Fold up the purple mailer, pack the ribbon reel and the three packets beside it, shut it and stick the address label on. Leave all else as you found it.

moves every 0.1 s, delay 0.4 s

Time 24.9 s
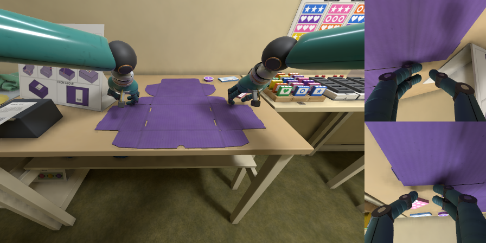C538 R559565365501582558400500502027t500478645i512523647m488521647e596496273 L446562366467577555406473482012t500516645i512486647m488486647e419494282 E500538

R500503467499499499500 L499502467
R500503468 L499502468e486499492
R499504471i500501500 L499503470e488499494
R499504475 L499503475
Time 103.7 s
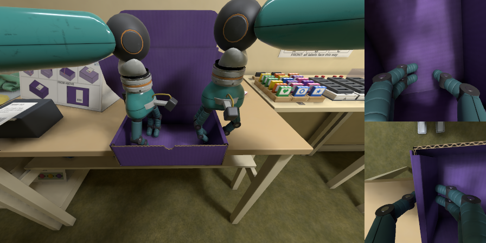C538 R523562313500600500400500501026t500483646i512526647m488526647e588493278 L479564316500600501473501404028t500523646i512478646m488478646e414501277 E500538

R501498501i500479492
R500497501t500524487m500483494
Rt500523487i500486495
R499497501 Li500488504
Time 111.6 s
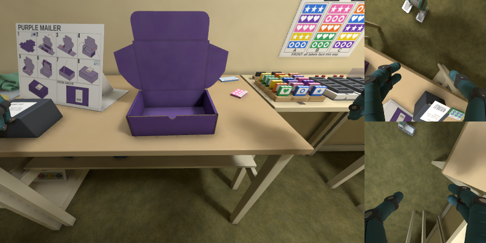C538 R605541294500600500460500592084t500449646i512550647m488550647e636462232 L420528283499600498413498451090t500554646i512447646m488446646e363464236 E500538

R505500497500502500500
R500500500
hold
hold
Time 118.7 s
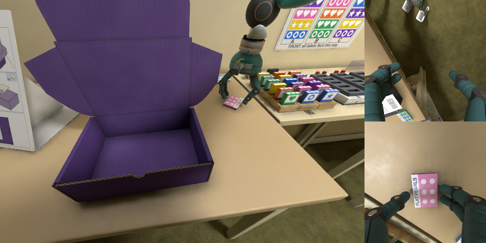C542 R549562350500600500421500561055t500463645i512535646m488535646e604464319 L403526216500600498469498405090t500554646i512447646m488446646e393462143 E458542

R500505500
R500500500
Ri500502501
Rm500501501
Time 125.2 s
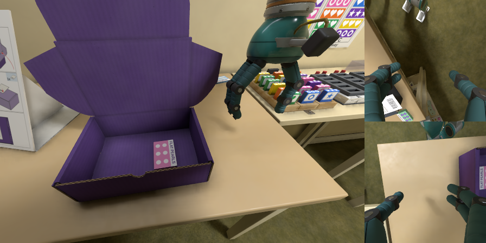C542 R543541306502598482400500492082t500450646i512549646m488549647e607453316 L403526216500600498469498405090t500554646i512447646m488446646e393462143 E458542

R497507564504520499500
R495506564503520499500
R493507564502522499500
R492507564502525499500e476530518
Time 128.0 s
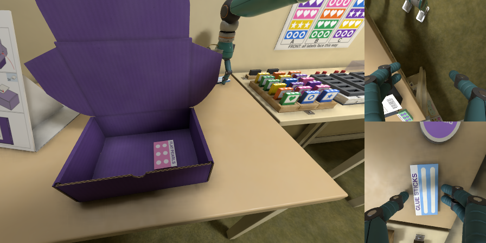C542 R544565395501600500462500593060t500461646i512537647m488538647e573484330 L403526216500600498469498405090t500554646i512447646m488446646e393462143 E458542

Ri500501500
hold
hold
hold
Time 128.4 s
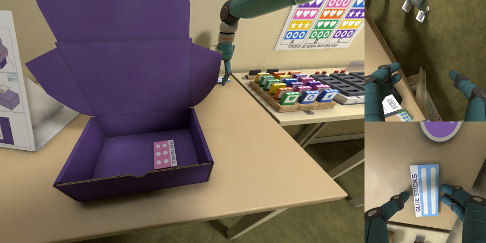C542 R544565395501600500462500593059t500461646i512537647m488538647e573484330 L403526216500600498469498405090t500554646i512447646m488446646e393462143 E458542

R500501500t500505500i500495500m500495500
R500502500
Rt500505500m500495500
R500503500t500505500i500495500m500495500
Rt500505500i500495500m500495500
Rt500505500i500495500m500495500
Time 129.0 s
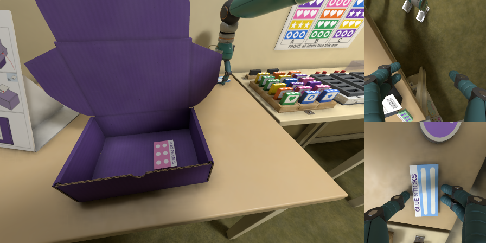C542 R544565395501600501462500593056t500463646i512536647m488536647e573484330 L403526216500600498469498405090t500554646i512447646m488446646e393462143 E458542

Rt500505500i500495500m500495500
Rt500506500i500495500m500495500
Rt500501500i500499500m500499500
R500503500t500505499i500498499m500498499
Rt500508498i500495499m500495499
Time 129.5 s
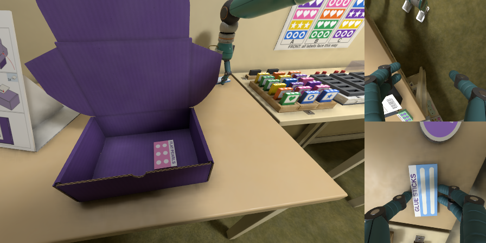C542 R544565395501600500462500593047t500466646i512530647m488531647e573485330 L403526216500600498469498405090t500554646i512447646m488446646e393462143 E458542

R500501500500499500500
R500489497500498501500
R501475492500495501500
R504469480499487501500
R505471465498479501500
R507478453498474501500
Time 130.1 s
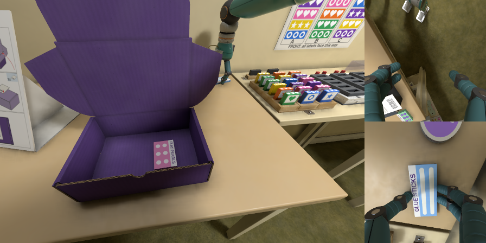C542 R544565395501600500462500592044t500468645i512529647m488529647e573484330 L403526216500600498469498405090t500554646i512447646m488446646e393462143 E458542

R508486445498469501500
R509491439497468501500
R508493437497471501500
R507493438497475501500
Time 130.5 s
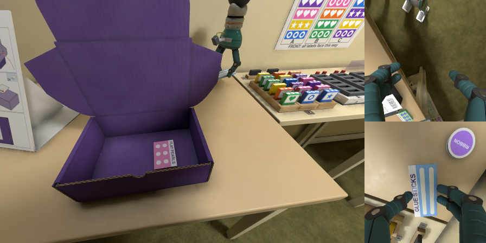C542 R546552384499600499441500581044t500468645i512529647m488529647e587476328 L403526216500600498469498405090t500554646i512447646m488446646e393462143 E458542

R507494437498478501500
R505494437497480501500
R504493437496481501500
R501492438495481501500
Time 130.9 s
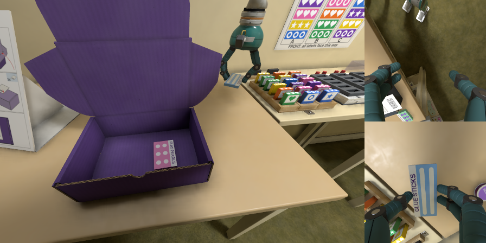C542 R549548357499600496412501547044t500468645i512529647m488529647e604463320 L403526216500600498469498405090t500554646i512447646m488446646e393462143 E458542

R497490438494480501500
R487489443492480501500
R475489448490482501500
R460491459492487501500e482541524 Le500500501
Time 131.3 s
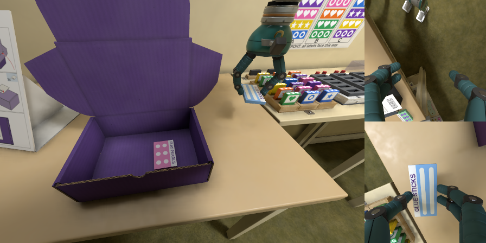C542 R551545329500600492402501518044t500468645i512529647m488529647e610449313 L403526216500600498469498405090t500554646i512447646m488446646e393462143 E458542

R447493473497494500500e468556532
R440495483502498500500e452559534
R437496488505500501500
R438498490508500501500
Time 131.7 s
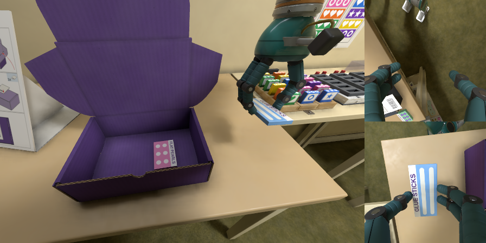C542 R543540305502598481400500490044t500468645i512529647m488529647e610448313 L403526216500600498469498405090t500554646i512447646m488446646e393462143 E458542

R437498491510500502500
R443508491509500502500
R450521492508500502500
R466535494505500501500
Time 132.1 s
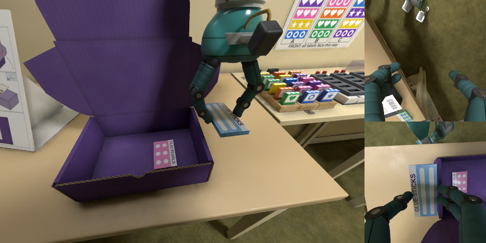C542 R516538298502599486401500487044t500468645i512529647m488529647e590472327 L403526216500600498469498405090t500554646i512447646m488446646e393462143 E458542

R486545497503500501500
R499543499502500501500
R502532500502500501500
R501520500
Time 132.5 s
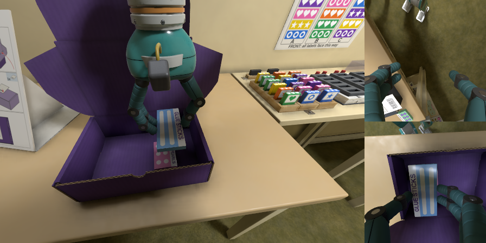C542 R493544295500600499401500487044t500468645i512529647m488529647e561487331 L403526216500600498469498405090t500554646i512447646m488446646e393462143 E458542

hold
hold
R501500500
Rm500495499
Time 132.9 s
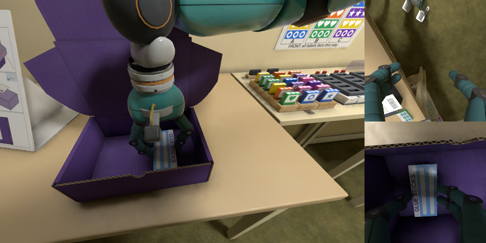C542 R491560294500600502401500487044t500468645i512529647m488529647e557496327 L403526216500600498469498405090t500554646i512447646m488446646e393462143 E458542

Rt500503500i500498500m500498500
R500499500t500499500i500501500m500501500
R500494500t500498500i500502500m500502500
R500486500t500497500i500503500m500503500
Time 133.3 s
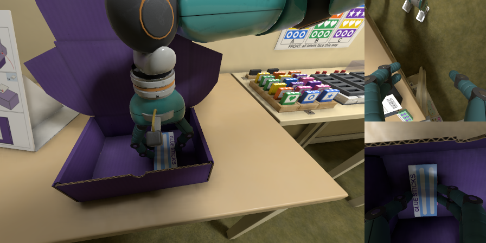C542 R491561294500600502401500487044t500468645i512529647m488529647e558497327 L403526216500600498469498405090t500554646i512447646m488446646e393462143 E458542

R500479500t500496500i500504500m500504500
R500473500t500492500i500509500m500509500
R507465501498500500500t500485500i500517500m500517500
R517456503495499499500t500483500i500519500m500519500
R534463506493499498500
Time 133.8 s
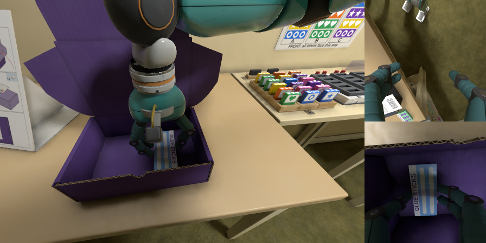C542 R491559294500600502401500487047t500466646i512530647m488530647e558496327 L403526216500600498469498405090t500554646i512447646m488446646e393462143 E458542

R552482509491500498500
R562497510489500498500
R565501509489500499500e576459481
R566503511492500499500e570447474
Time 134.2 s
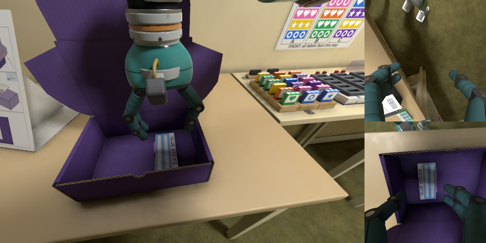C542 R495542295500600499401499487076t500452646i512545647m488545647e561488331 L403526216500600498469498405090t500554646i512447646m488446646e393462143 E458542

R564504514495500499500
R557507523499501499500
R548509537505502500500
R533511549508503500500
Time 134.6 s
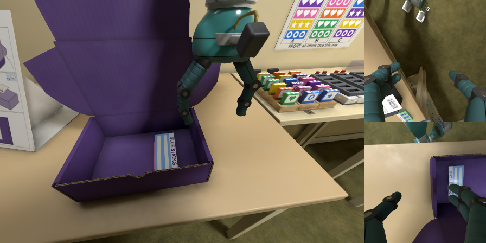C542 R520538298501599484401499486089t500446646i512552647m488552647e591473326 L403526216500600498469498405090t500554646i512447646m488446646e393462143 E458542

R516511558508504500500
R502511563507504500500
R493510565505504500500
R486508564504504500500
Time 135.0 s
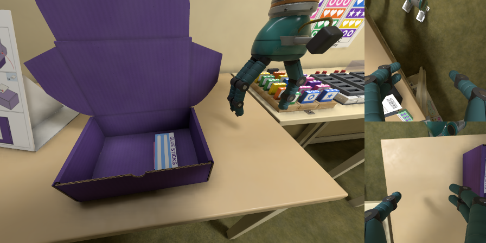C542 R545541309501598483401499488090t500446646i512552647m488553647e610448313 L403526216500600498469498405090t500554646i512447646m488446646e393462143 E458542

R481507563503504500500
R475507560502505500500e471537521
R469507557502505500500
R463506554503506500500
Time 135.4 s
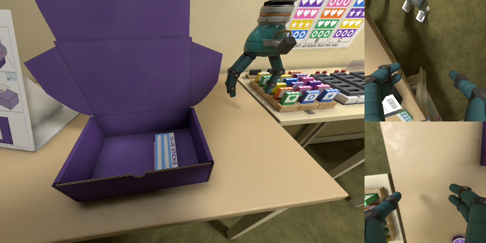C542 R549545332501600492400500493090t500446646i512552647m488553647e609452315 L403526216500600498469498405090t500554646i512447646m488446646e393462143 E458542

R459507550503506499500
R456509547503506499500
R458513542503505500500
R466516532502504500500
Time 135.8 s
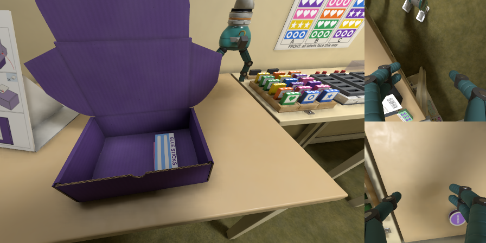C542 R541549360499600494400499500090t500446646i512552647m488553647e597469324 L403526216500600498469498405090t500554646i512447646m488446646e393462143 E458542

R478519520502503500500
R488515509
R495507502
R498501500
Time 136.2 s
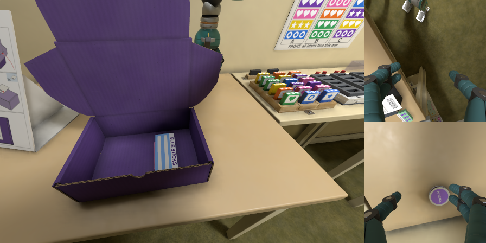C542 R522554384499600498400500510090t500446646i512552647m488553647e571481331 L403526216500600498469498405090t500554646i512447646m488446646e393462143 E458542

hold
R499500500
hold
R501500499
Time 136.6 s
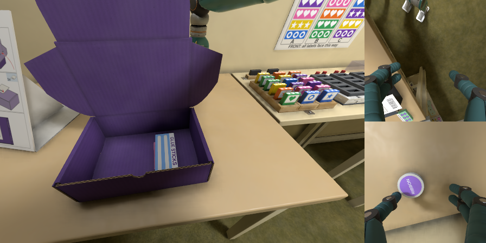C542 R516560390499600499401499512090t500446646i512552647m488553647e559485331 L403526216500600498469498405090t500554646i512447646m488446646e393462143 E458542

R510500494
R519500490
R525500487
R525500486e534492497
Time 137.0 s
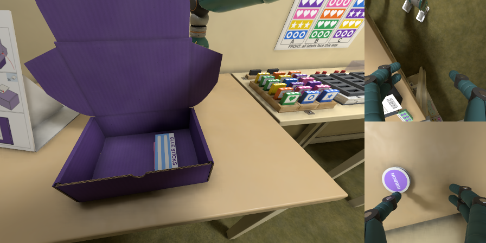C542 R516560390499600499401499512090t500446646i512552647m488553647e559485331 L403526216500600498469498405090t500554646i512447646m488446646e393462143 E458542

R521500488
R516500491
R508500495
hold
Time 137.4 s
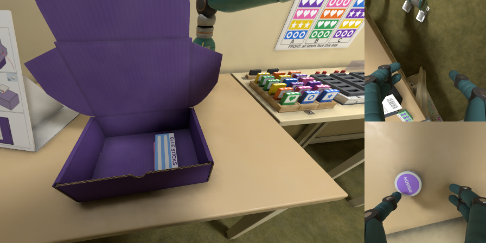C542 R523560386500600500401500512090t500446646i512552647m488553647e570484330 L403526216500600498469498405090t500554646i512447646m488446646e393462143 E458542

hold
Rt500502500
R500501500t500507500i500492500m500492500
R500504500i500489500m500489500
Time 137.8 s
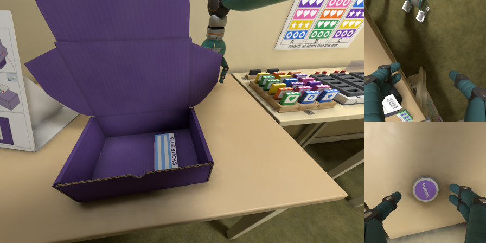C542 R530560382499600500401499512090t500446646i512552647m488553647e579482329 L403526216500600498469498405090t500554646i512447646m488446646e393462143 E458542

R500506500t500506500i500496500m500496500
R500506499
R500506499t500500499i500497500m500497500
R500506499t500500499
R500505500t500501500
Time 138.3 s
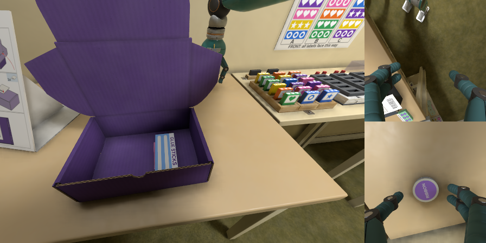C542 R530560382499600499401499512083t500450646i512549647m488549647e579482329 L403526216500600498469498405090t500554646i512447646m488446646e393462143 E458542

R500505500t500504501
R500506500t500501501
R500506500t500504500i500496499m500496499
R500505500t500501500i500499500m500499500
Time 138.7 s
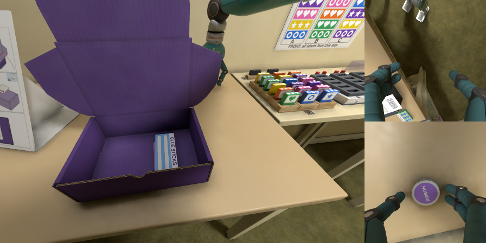C542 R530563381499600499401499512074t500453645i512544647m488544647e578484329 L403526216500600498469498405090t500554646i512447646m488446646e393462143 E458542

R500500500t500505500i500497500m500497500
Rt500508500i500496500m500495500
hold
Rt500507499
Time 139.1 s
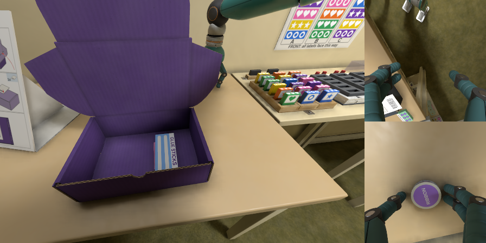C542 R530565381499600499401499512069t500455646i512541647m488542647e578485329 L403526216500600498469498405090t500554646i512447646m488446646e393462143 E458542

Rt500504499
hold
Rt500496500i500502500m500503500
Rt500493501i500505500m500506500
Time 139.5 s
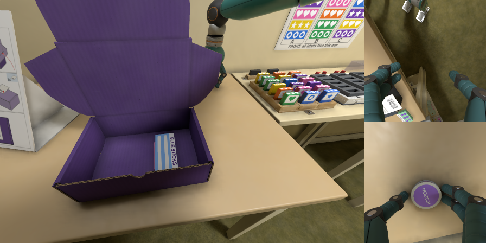C542 R530565381500600499401500512059t500461646i512537647m488537646e578485329 L403526216500600498469498405090t500554646i512447646m488446646e393462143 E458542

hold
hold
R500501500t500505500i500495500m500495500
R500502500t500505500i500495500m500495500
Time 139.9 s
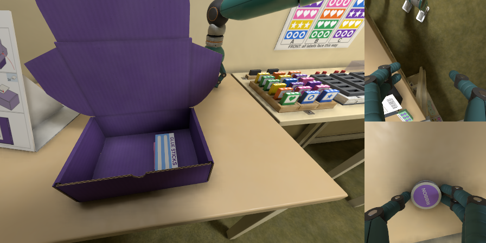C542 R530565381499600499401499512057t500463645i512537646m488537646e578485329 L403526216500600498469498405090t500554646i512447646m488446646e393462143 E458542

R500503500i500495500m500495500
R500503500500500500500t500505500i500495500m500495500
Rt500505500i500495500m500495500
Rt500505500i500495500
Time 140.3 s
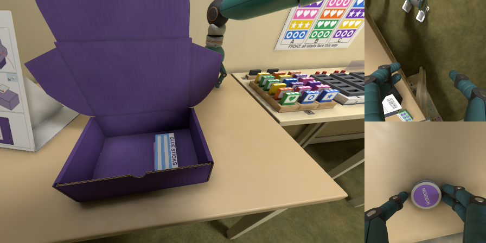C542 R530565381500600499401500512062t500460646i512539646m488539646e578485329 L403526216500600498469498405090t500554646i512447646m488446646e393462143 E458542

Rt500505500i500495500m500495500
Rt500505500i500495500m500495500
Rt500501500i500495500m500495500
Rt500502500i500499500m500499500
Rt500506499i500497500m500498500
